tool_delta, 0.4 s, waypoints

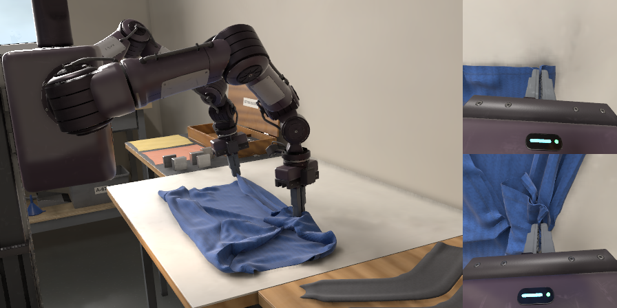R 134 447 1258, 0 100 0, 74 0 67, 4. L -19 445 1665, 14 99 6, 95 -15 28, 3. Base. Camera 1307, -2 22 97, 100 8 0

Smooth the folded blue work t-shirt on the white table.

R500500501500500499496 L500500500501500501503 B500500499
